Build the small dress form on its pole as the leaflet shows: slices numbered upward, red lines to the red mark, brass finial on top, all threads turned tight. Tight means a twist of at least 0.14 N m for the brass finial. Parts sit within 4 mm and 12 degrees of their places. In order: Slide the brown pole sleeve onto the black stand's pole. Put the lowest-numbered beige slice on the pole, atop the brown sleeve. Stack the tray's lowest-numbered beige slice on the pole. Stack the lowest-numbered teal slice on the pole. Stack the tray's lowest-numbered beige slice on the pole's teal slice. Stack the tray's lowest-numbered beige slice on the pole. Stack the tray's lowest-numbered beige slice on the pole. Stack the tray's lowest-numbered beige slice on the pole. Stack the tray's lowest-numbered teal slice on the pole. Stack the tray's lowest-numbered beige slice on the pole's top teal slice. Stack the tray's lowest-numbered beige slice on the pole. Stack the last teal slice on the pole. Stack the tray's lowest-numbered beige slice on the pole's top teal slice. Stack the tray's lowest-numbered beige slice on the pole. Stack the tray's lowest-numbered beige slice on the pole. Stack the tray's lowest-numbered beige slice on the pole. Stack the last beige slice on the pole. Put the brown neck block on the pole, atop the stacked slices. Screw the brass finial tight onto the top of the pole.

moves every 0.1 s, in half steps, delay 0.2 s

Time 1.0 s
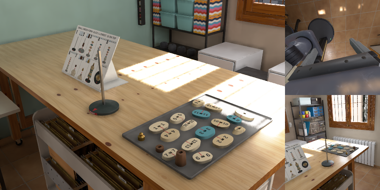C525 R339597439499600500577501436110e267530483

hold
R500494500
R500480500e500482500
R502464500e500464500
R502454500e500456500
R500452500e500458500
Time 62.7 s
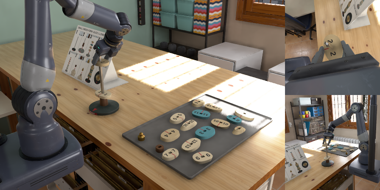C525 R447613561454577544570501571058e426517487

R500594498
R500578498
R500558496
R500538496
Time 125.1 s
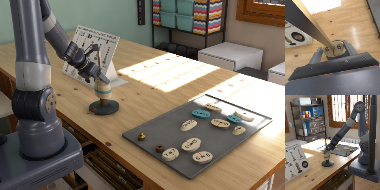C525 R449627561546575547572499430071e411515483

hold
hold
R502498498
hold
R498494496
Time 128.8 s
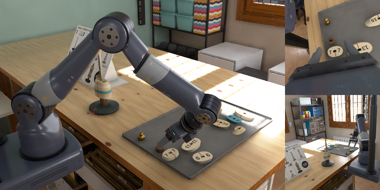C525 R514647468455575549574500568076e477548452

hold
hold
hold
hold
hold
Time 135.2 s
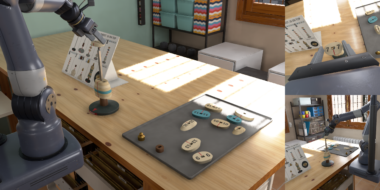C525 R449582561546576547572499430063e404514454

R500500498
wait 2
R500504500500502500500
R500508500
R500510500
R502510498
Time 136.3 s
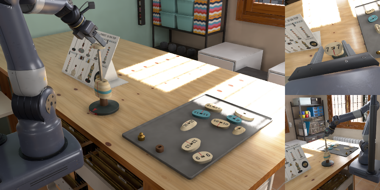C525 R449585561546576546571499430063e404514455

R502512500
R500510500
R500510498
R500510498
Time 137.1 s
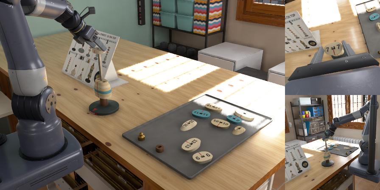C525 R449590561546576546571499430062e405514457

R500544500
R502566500
R502578498
R502584498
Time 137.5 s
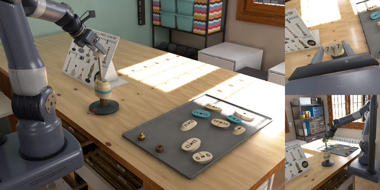C525 R449596561546576546571499430062e406514461

R502584498
R502570498
R502536498
hold
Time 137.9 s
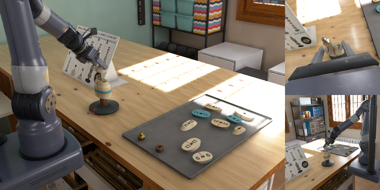C525 R449616561546576546571499430060e408513473

R500498496
hold
hold
R498492496
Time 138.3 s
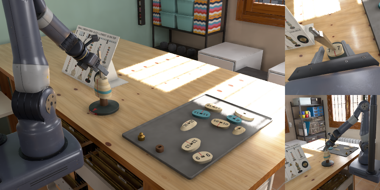C525 R449617560546576546571499430060e409513474

R492484490
R483478481
R477472471
R480466453
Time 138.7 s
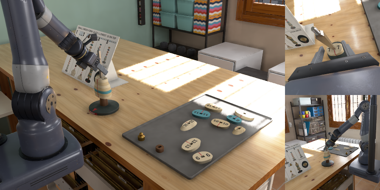C525 R448615559546576546571499430060e407513469

R494462434500502500494
R531466419500512500500
R571476414500526502500
R601486425500538502500
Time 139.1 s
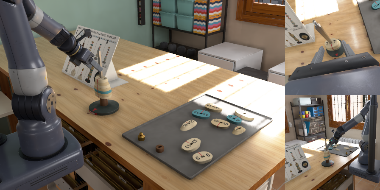C525 R445607548547575546570499429055e403515450

R616496442498548500500
R626504456498554500500
R627508466498558500500
R631512472498562500500
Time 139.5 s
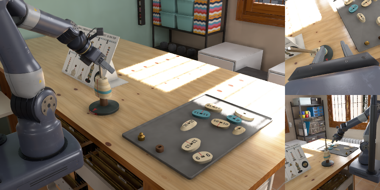C525 R467605533558576530546500411054e400514455

R633516478498564500500
R633520482500564500500
R631522486500564498500
R628526490500562498500
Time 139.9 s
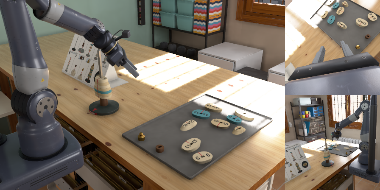C525 R495608528564577501502499400054e415514477

R624528492500558498500
R624532492500556500500
R620534494500550500500
R620536494500542498500
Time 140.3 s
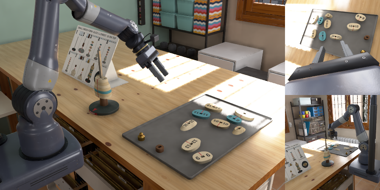C525 R525614525556577470454499411054e439524495

R620538494498532498500
R620542496500518498500
R620548496500506498500
R616550492
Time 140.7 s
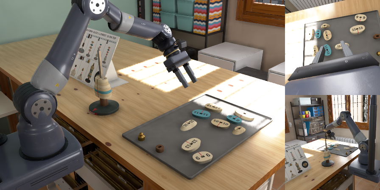C525 R548621525547577457434498425054e461541506

R612556490
R602560489
R588560489
R568556488
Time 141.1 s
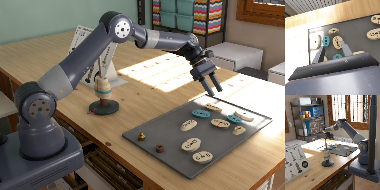C525 R573633523546577456433498426054e478564508

R546550490
R528540491
R516532495
R506518498
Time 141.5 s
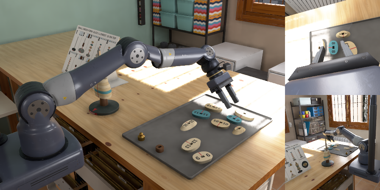C525 R587645521546577456433498426054e486583508

R502510498
hold
hold
R498498500
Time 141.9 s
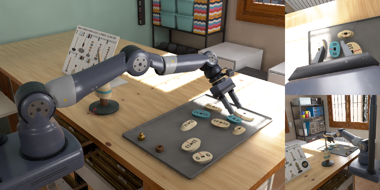C525 R588649521547577456433499426054e487586508

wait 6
R496498498
hold
hold
hold
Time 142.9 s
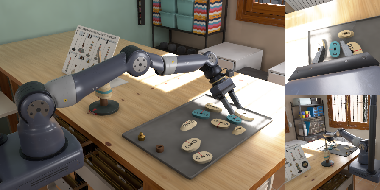C525 R588649521547577457433499426054e487585508

R498516500500506500500
R496534500500510500500
R496540500500508500500
R498534500
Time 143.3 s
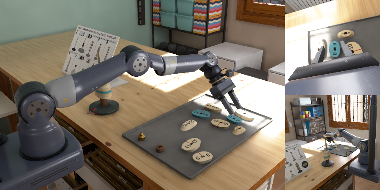C525 R588652521545577455430498428054e487591509

R500526500
R500514498500500500484
R498506498
hold
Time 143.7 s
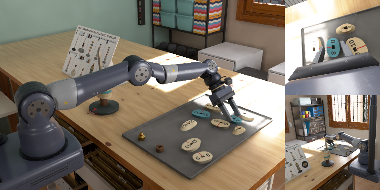C525 R588658521544577454429499429054e488597509

hold
R498496498
R498486498
R496474498500500498492
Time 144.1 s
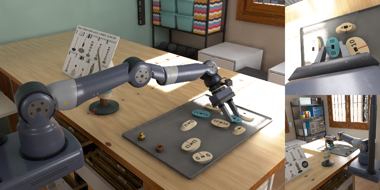C525 R588659521544577454429499429044e488597509

R496462498
R498450502502496502500
R492438510506486506500
R481426521510474512500
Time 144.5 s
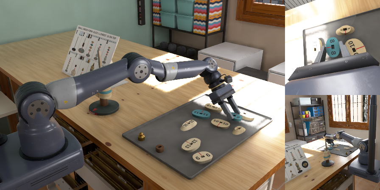C525 R588651521545577455430499428044e487590509

R459416539515458521500
R436412554517444527500
R416412557515434531500
R404424553511428532500
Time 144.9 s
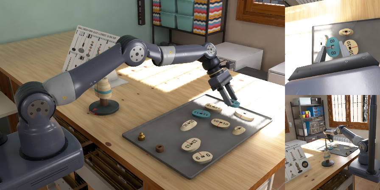C525 R579634529544587477455499411044e480564505

R395432543507424532500
R385438536501418530500
R381444528497416524500
R379448524495414520500
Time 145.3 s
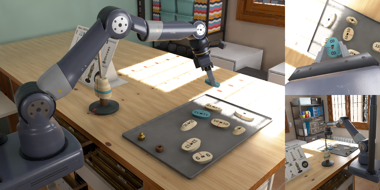C525 R560620538531595500503499400044e467543499

R377450518494414514500
R375450516494414510500
R373450514498412504500
R374452512502412500500
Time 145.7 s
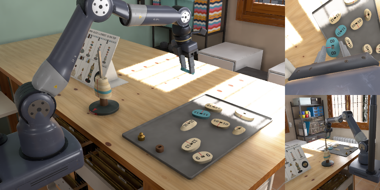C525 R534609544515598511563499422044e452529494

R372450512506412498500
R373448514512412498500
R371446516518412501500
R371446516522416503500
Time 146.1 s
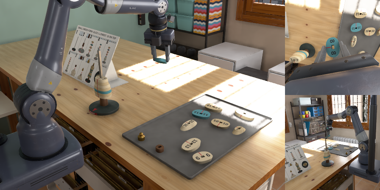C525 R506598547505598521597500478044e433519486

R371448520526418507500
R371450526530422513500
R373458532529426517500
R377468534527432521500
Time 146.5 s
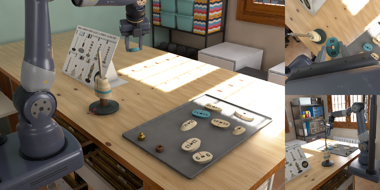C525 R475585552480591537589501545044e421515478

R395484533521446521500
R419502525515462517500
R443512516510474512500
R464512509506484508500
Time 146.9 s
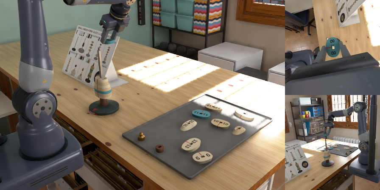C525 R452581558454580538564500577044e419515479

R480510505504490506500
R492506502
R498502500500498502500
hold
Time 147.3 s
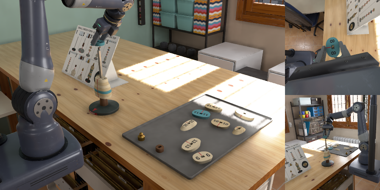C525 R447584560447577536557501582044e420515481

hold
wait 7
R502500498
hold
hold
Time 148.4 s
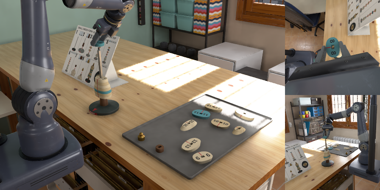C525 R447584560446576536557501582044e421515481

hold
R500500498500504500500
R502506498500512500500
R502508498500512500500
R500510498500506498500
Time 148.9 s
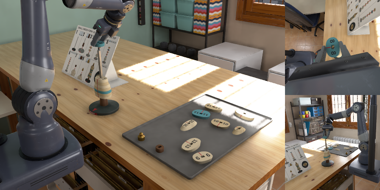C525 R447585560448576539561501579044e420515480

R500510498
R500510498
R500510498
R500510498
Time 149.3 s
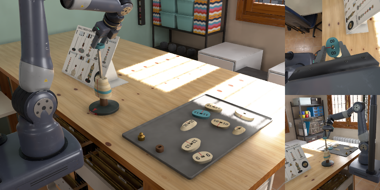C525 R447587560450577539562501578044e420515480

R500510498
R500510498
R500510498
R500510498
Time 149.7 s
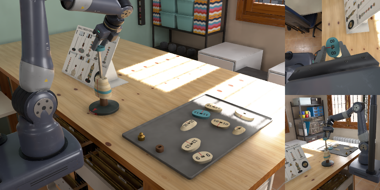C525 R447589560449577539562501578044e420515480

R500510498
hold
hold
hold
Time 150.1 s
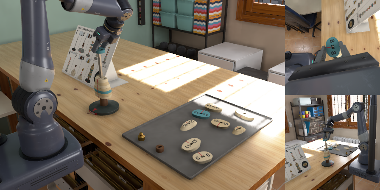C525 R447591560450577539562501578044e421515481

R500518498
R500538498
R500556498
R500568498
R498572498
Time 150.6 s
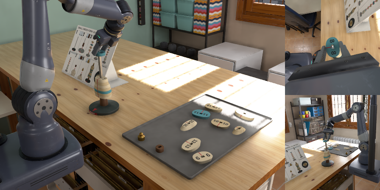C525 R447599560449577539562501578044e423516483

R500572498
R500566498
R500556498
R500538498
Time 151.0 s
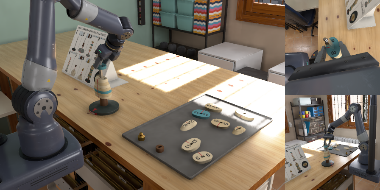C525 R447613560449577539562501578044e428518489

R500522498
R500510498
R500504498
R500502498
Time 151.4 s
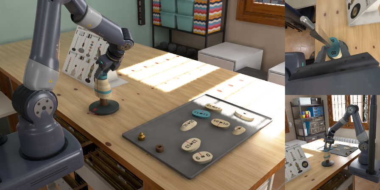C525 R447621560449577539562501578044e431520491

hold
hold
R498500498500500500515
hold
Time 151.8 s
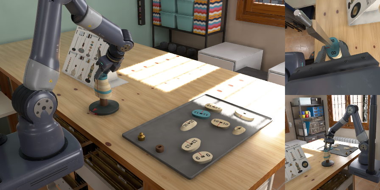C525 R447621560449577539562501578044e431520491

hold
hold
R502494496
R506486494
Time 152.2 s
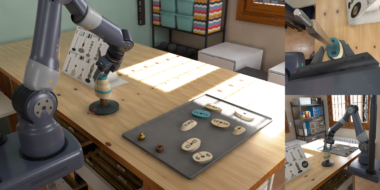C525 R447621560449577539562501578059e431520491

R514480488
R525474479
R539474467498510498500
R558476456492530492500
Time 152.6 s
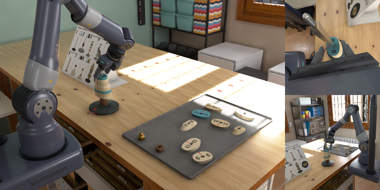C525 R450617557449577539562501578059e431519489

R576488443484552487523
R592502429478570485500
R599512425476580487500
R597518425476584489500
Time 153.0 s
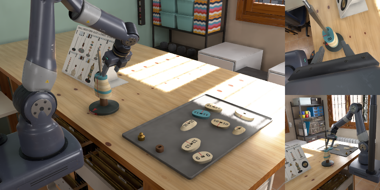C525 R463614548467583545582502558059e425516480

R590520429478584495500
R588520429480588499500
R586520431482588501500
R582518431486588502500
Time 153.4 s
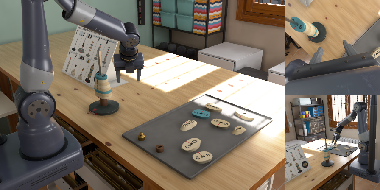C525 R486619530502592538599502489082e423515476

R580516429490588502500
R580516427494590502500
R576516427496590502500
R575514424498590500500
